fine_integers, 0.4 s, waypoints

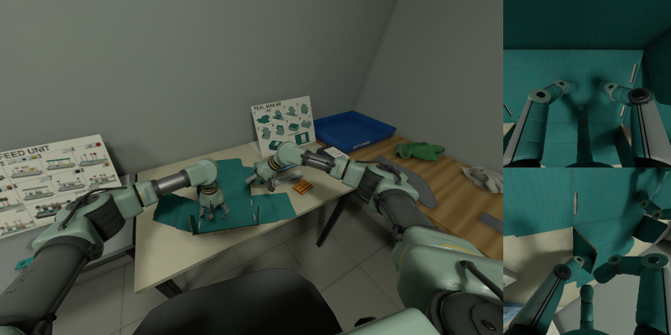R 627 -162 870, 33 49 -81, 45 67 59, 10, tips 0 -1 147, 16 9 108, -17 9 109. L 534 14 819, 1 -1 -100, -42 91 -1, 42, tips 0 29 147, 23 -13 148, -21 -22 147. Base. Camera 106 -24 1410, 74 -19 -65, -25 -97 0
62726,-16217,87015,8199,27033,8853,988,0,-80,14725,1643,918,10805,-1681,926,10863,53385,1423,81859,-6679,30667,-173,4180,0,2939,14745,2317,-1299,14767,-2130,-2219,14733,0,0,0

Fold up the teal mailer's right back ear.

63423,-10796,85010,8430,27939,6872,982,0,-105,14746,1653,918,10797,-1691,928,10855,53167,1776,80588,-6590,30791,-5,4330,0,3025,14829,2275,-859,14826,-2222,-2564,14846,6,61,-8
